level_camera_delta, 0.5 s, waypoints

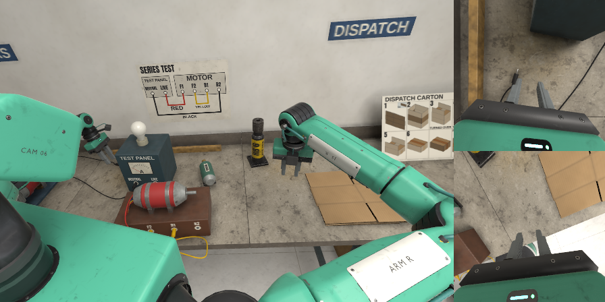R 172 500 582, 4 99 16, 97 0 -26, 28. L -605 653 911, 31 95 -7, -11 -4 -99, 33. Base. Camera 720, -4 57 82, 100 6 0

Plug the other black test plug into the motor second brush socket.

R500500500500500500500 L504519537506514506500 B500500500
